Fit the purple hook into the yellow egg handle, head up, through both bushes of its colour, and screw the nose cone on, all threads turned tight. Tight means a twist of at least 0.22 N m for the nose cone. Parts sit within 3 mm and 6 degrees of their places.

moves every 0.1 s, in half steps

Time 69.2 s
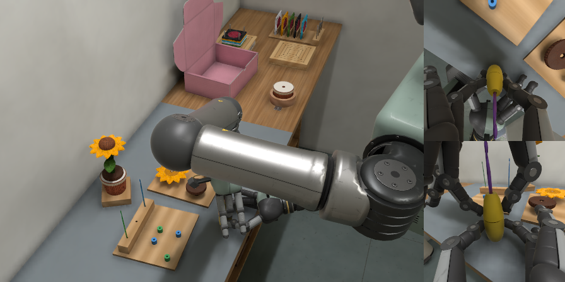C540 R505755476402517487487499599028t500476644i523578645m500522646r477578645e646728463 L502746476500600500487500599025t500522644i523403634m500480646r477403634e483636416

L503498500500608500500i500506505r500506505
L503498500500608500500i500507504r500506504
L503500500501608501500
L504500499501608501500e511472515
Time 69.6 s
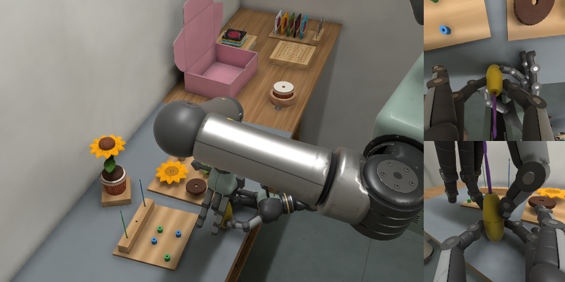C540 R505755476402517487487499599028t500476644i523578645m500522646r477578645e646728463 L502746476500600500562500578025t500522644i523413641m500480646r477413641e484631418

L504500499500608500500
L504500499499608501500
L503500497500608500500t500488496m500521492r500495497
L503500497500586500500t500494498i500497498m500510497r500498499
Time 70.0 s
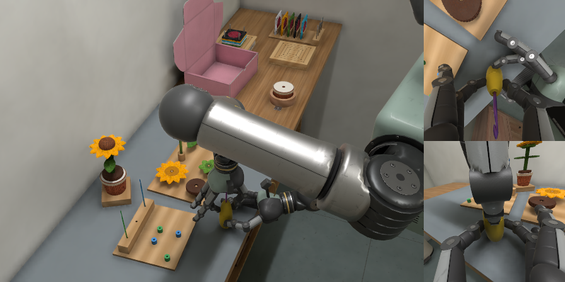C540 R505755476402517487487499599028t500476644i523578645m500522646r477578645e647728463 L503746476500600500599500510025t500522644i523417643m500480646r477415643e487625421

L501500499500556500500t500501500i500499500m500501500r500499500
L501500499500528500500m500499500r500502501
Lt500501500
Lt500501500r500501501
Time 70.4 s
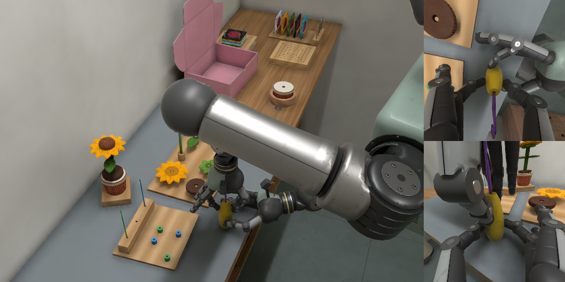C540 R505755476402517487487499599028t500476644i523578645m500522646r477578645e646728463 L503746476500600500598500483029t500523645i523416643m500477647r477416643e488624422

Lt500502500i500497498m500499500r500499499
Lt500504500i500496498m500497500r500497499
Rt500515495m500477491 Li500497498r500497498
Rt500524490i500502499m500464482r500502499 L501498499500494500500t500502500r500499500
Rt500531485i500501499m500455473r500501499 L501498499500486500500t500501500i500494496r500494496
